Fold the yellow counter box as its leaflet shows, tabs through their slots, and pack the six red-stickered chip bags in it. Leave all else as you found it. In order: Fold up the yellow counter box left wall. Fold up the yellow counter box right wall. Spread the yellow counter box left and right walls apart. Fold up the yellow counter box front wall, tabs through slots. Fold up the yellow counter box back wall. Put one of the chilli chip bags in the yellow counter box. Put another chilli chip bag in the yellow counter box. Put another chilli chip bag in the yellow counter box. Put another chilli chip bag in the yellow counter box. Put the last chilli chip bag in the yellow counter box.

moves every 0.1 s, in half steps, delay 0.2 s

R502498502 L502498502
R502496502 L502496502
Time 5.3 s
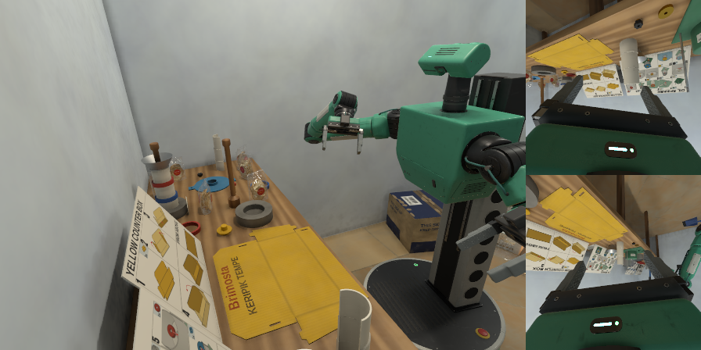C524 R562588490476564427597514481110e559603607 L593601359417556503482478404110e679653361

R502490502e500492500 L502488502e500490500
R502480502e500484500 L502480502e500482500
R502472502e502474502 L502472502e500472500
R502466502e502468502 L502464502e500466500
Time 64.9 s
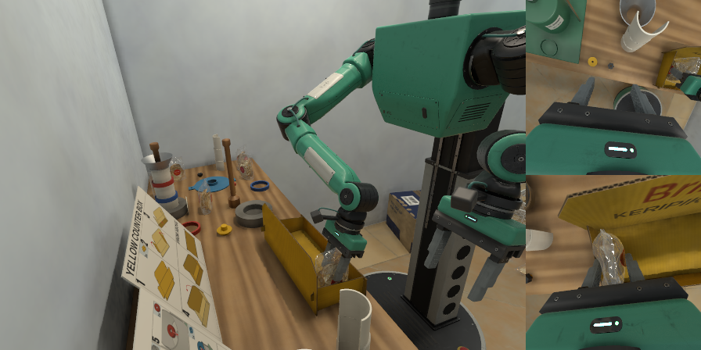C524 R533638395468594488464500593044e522559487 L569594340472595489465500594069e669515317

hold
R500496504
hold
hold
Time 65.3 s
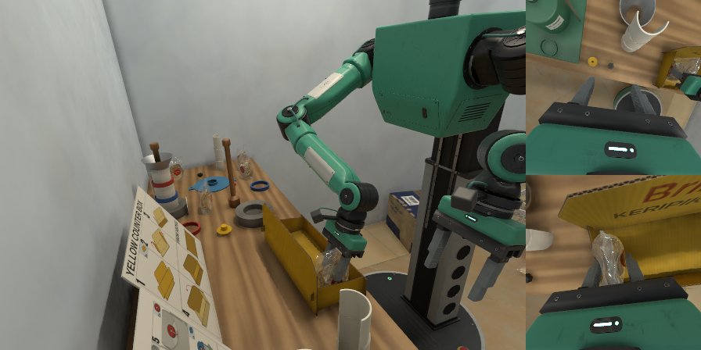C524 R533638395468594488464500593044e522559487 L569594340472595489465500594069e669515317

hold
R502468502500500500508
R502436502500500500516
R500408502
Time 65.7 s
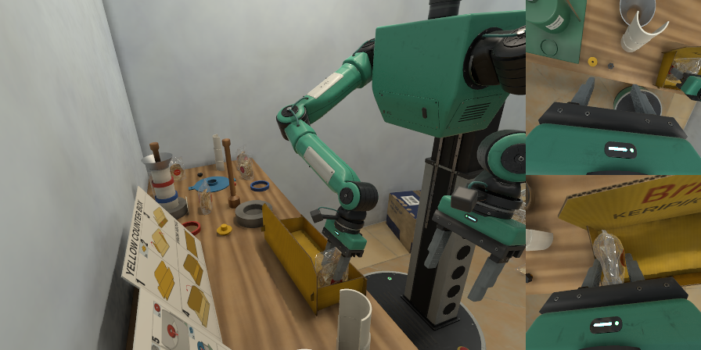C524 R533637396468594488464500593047e521558487 L569594340472595489465500594069e669515317

R499400508
R491420539500506500500e470466532
R479450576500510500503e466484563
R471478606500514500500
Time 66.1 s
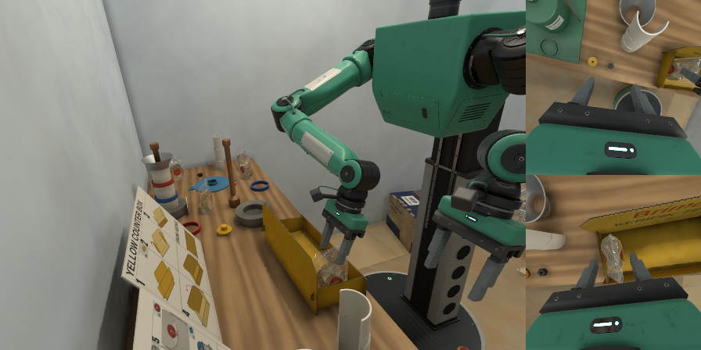C524 R532618397468594488465500594060e515548490 L570594340472595489465500594069e669515317

R467492623500518502500
R467500629502520502500
R467500627502518500503
R467500627500518500500
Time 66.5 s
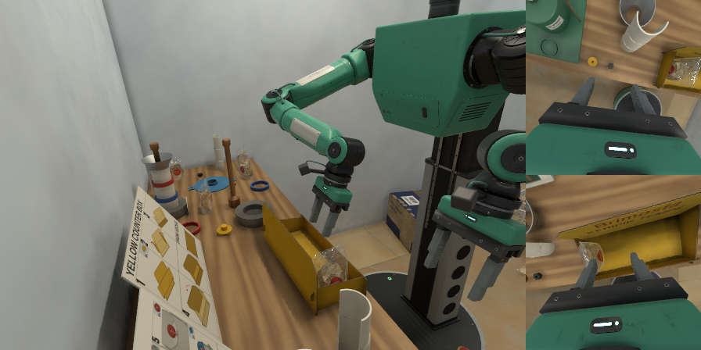C524 R527614416467594491474500596063e509547505 L569594340472595489465500594069e669515317

R467500627500518500500e490496617
R467500629502518500500e496494621
R467500629502518500504
R467498627502518502500
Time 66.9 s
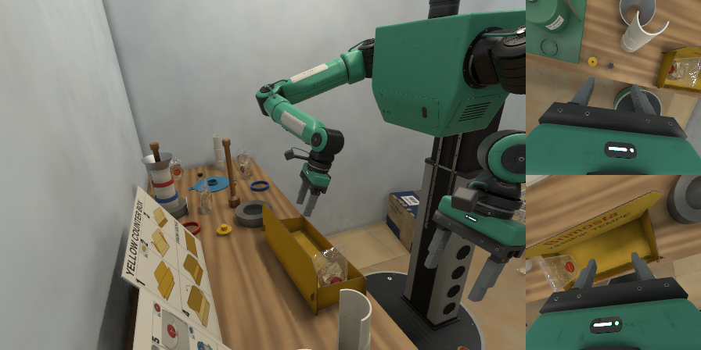C524 R519614445466594495488500599066e505545536 L570594340472595489465500594069e669515317

R467498625500518502500
R467498625500518500500
R467498625500518500503
R467498625502518502500
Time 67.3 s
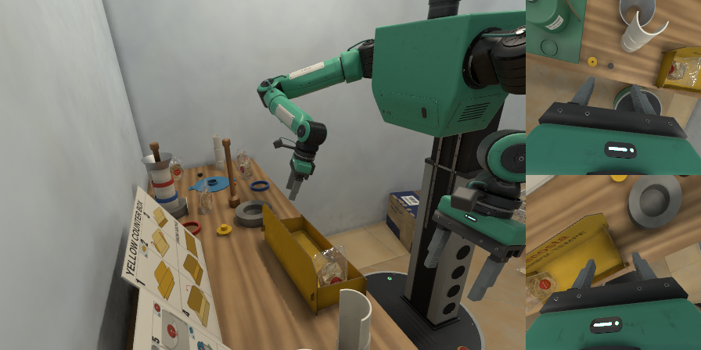C524 R511614471465594500501500600070e509541562 L569594340472595489465500594069e669515317

R469500627502520502500
R469500627500518500500
R469498627500518500504
R469498625500518500500
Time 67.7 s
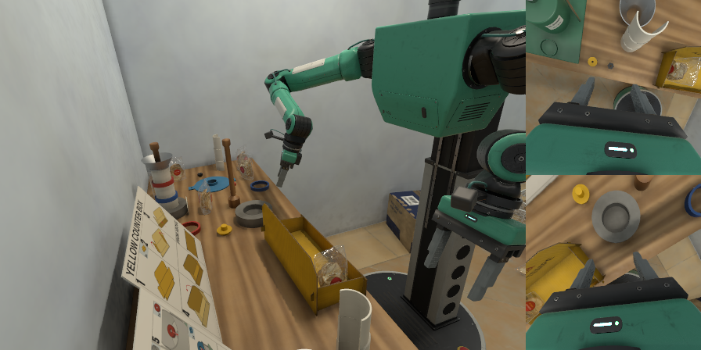C524 R504614498464593506515500599073e520535587 L569594340472595489465500594069e669515317

R467498625502518500500
R467498625502518502500
R467498625500518502500e571466565
R469498625500518502500
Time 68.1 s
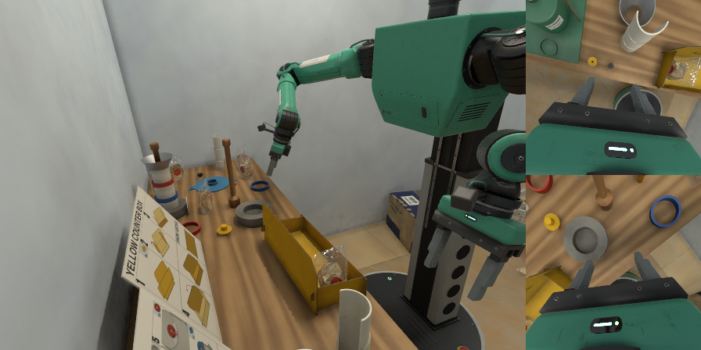C524 R497614524466593510527499596077e536530606 L570594340472595489465500594069e669515317

R469498623500518502500
R469498625500518500500
R467498625500518500500
R467498623500518502500
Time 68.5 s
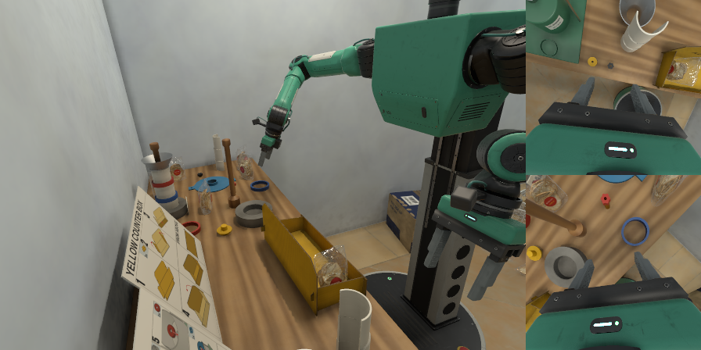C524 R490614550466593515540500592077e551524618 L569594340472595489465500594069e669515317

R469498623502518502500
R469496625502518502500
R470496616500516500500
R483498573500510500500
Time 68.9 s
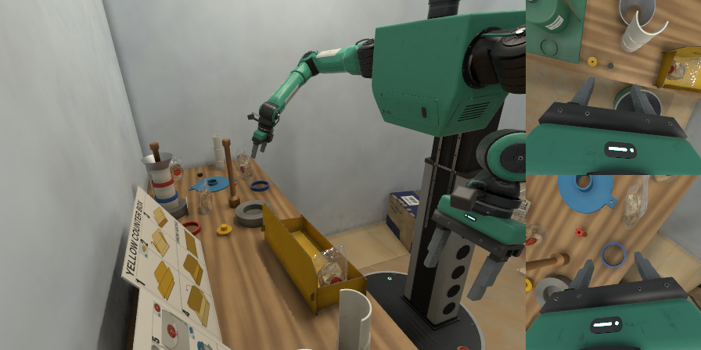C524 R482613577468593519551500586077e562520623 L569594340472595489465500594069e669515317

hold
R500498500
hold
R498502502500502502500
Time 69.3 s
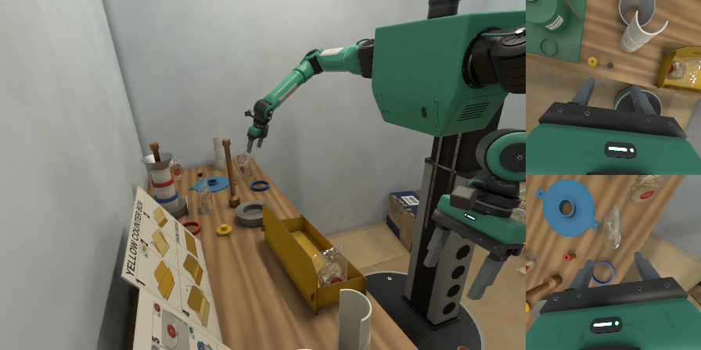C524 R479613590470593521557500582077e564520624 L569594341472595489465500594069e669515317

R476524524500514500500
R451552544500522500500
R445576548500520500500
R457586541500512500497e437528466
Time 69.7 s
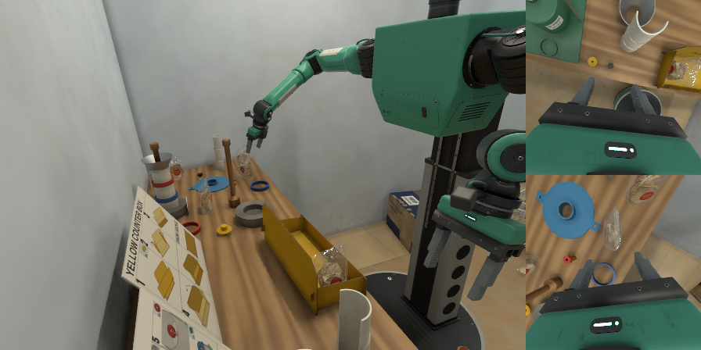C524 R475617593471593523562500579077e559522622 L570594340472595489465500594069e669515317

R472580530e448522470
R481564519500502502460e458522473
R493538511500500502460e477518484
R498514504500500500474
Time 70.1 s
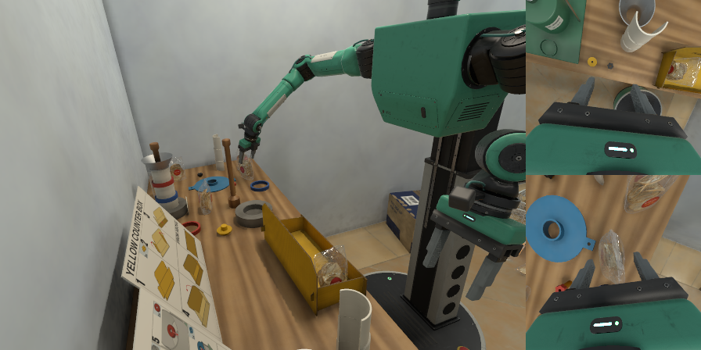C524 R466634600473593525568500574065e548527616 L569594340472595489465500594069e669515317

R502502502
hold
hold
hold
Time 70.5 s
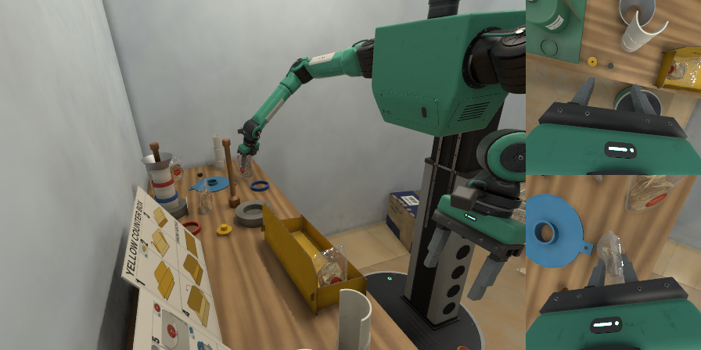C524 R465638601473593525568500573030e547528615 L570594340472595489465500594069e669515317

hold
R500466502500500502497
R502434496500498502500
R510424471500492500500
R522436440500486500497
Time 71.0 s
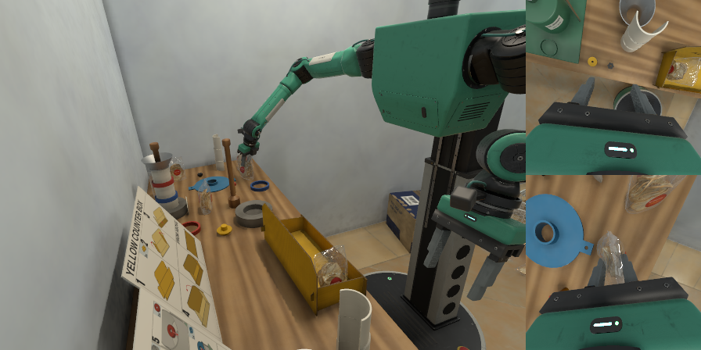C524 R465633601472593525568500574028e551526617 L569594340472595489465500594069e669515317

R528456412500482500500
R535474393500482500497
R536482383500482500500
R538482383500480500497
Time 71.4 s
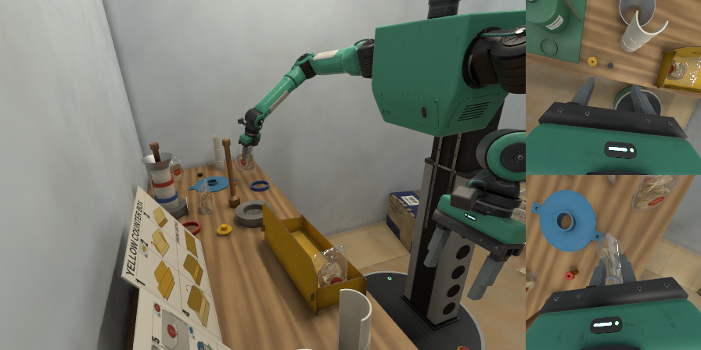C524 R470622587470593522560500580025e553524619 L570594340472595489465500594069e669515317

R540482383500480498500
R540482385500482498497e462506477
R538482383500482500500e454502471
R538482383500482500497
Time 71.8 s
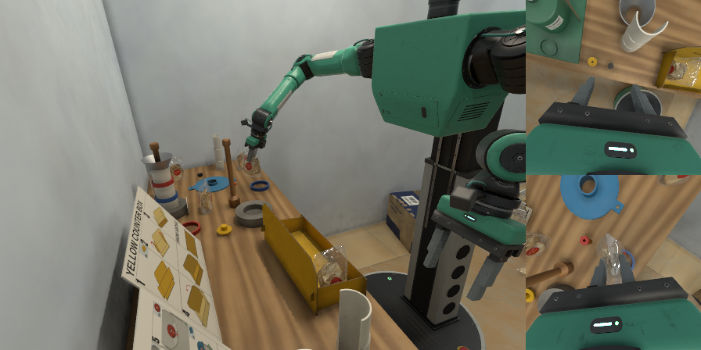C524 R477619566468593518549500587024e550525617 L569594340472595489465500594069e669515317

R538484385500480500500
R540484385500480500497
R540486385498482500500
R540486385498482500497
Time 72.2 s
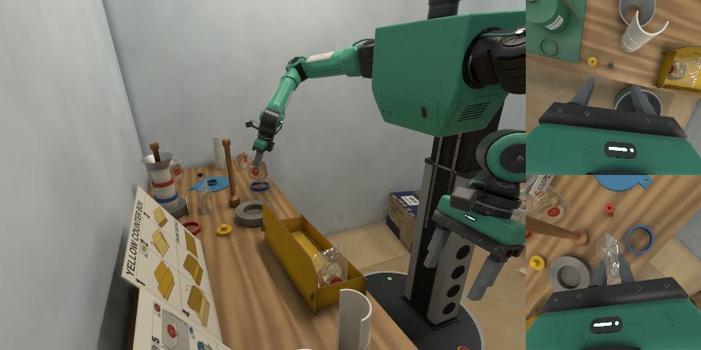C524 R484615541465593514537500593022e540527610 L569594340472595489465500594069e669515317

R538488385500482500500e433516427
R538488385500480500497e432514419
R538490383500480500500
R540490385500482498497
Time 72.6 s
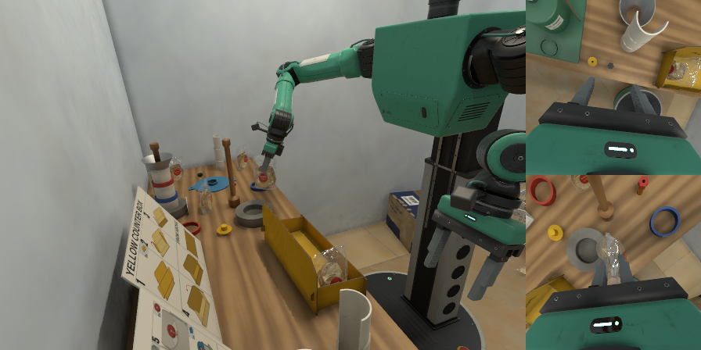C524 R492613516463593509524500597020e527531598 L569594340472595489465500594069e669515317

R540490385498482498500
R540492385498480500497
R540496385500480500500
R538496385500482500500e460514385
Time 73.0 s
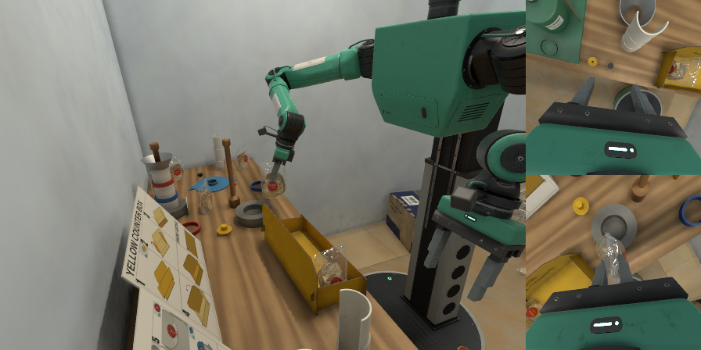C524 R501611488463593503509500600019e512536573 L569594340472595489465500594069e669515317

R540496385498482500500
R538496385498480500500
R540498385500480500497
R540498385500482500500
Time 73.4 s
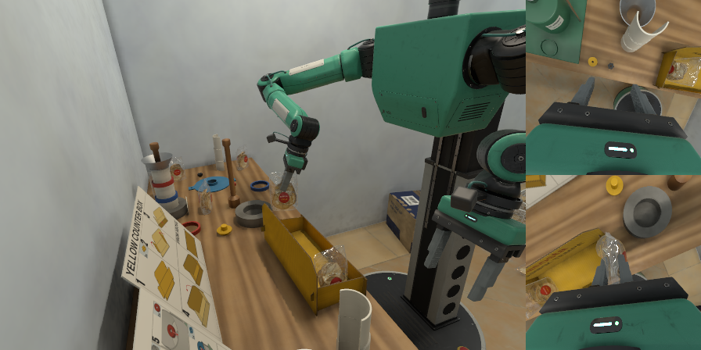C524 R508610466463593499497500600019e506538555 L569594340472595489465500594069e669514317

R540498385498482500500
R540498385498480500500
R540498387498480500500
R540500389498480500500
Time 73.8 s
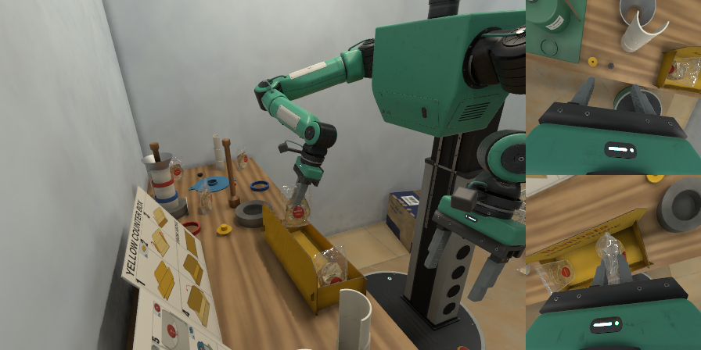C524 R518610438464593493481500598019e505542524 L569594340472595489465500594069e669514317

R537508397498480500500
R530516412498482500500
R518514449
hold
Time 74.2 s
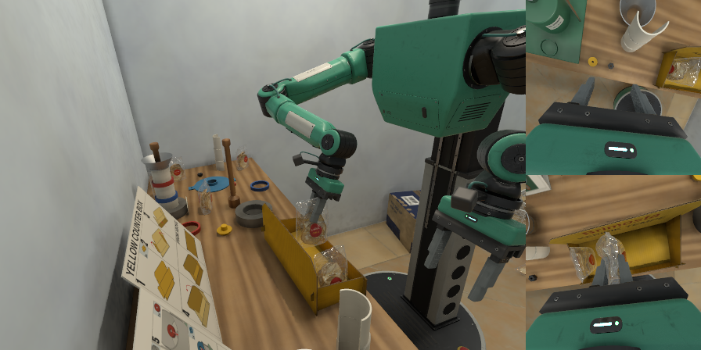C524 R526612415465593488467500594019e509544503 L570594340472595489465500594069e669515317

hold
hold
hold
R502498502500498502500
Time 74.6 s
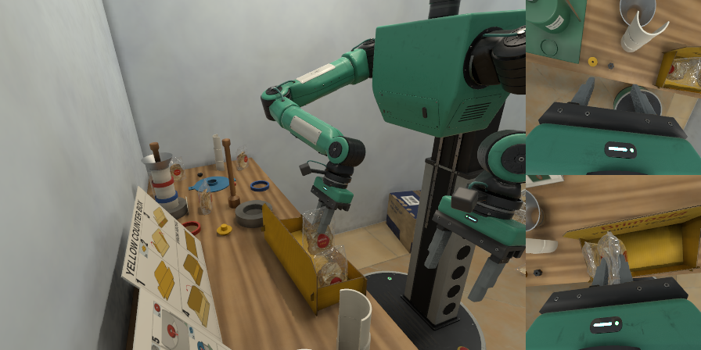C524 R527613410466593487465500594019e510544502 L569594340472595489465500594069e669515317

R502514500
R502554500500500500500
R504588498
R506592494
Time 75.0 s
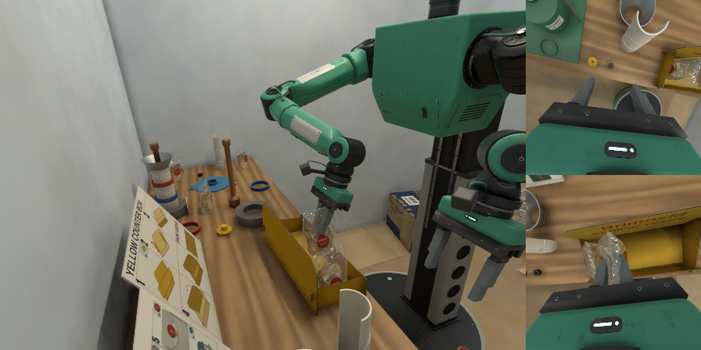C524 R527616410465593486464500593019e511546501 L570594340472595489465500594069e669515317

R507574491e523546486
R506554496e519538491
R504534498
R502516500
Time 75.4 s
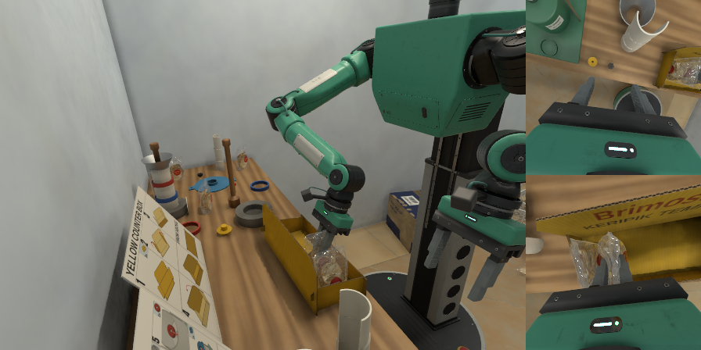C524 R528634408465593487464500593019e515556498 L569594340472595489465500594069e669515317

R500506504500500500526
R500502504
hold
hold
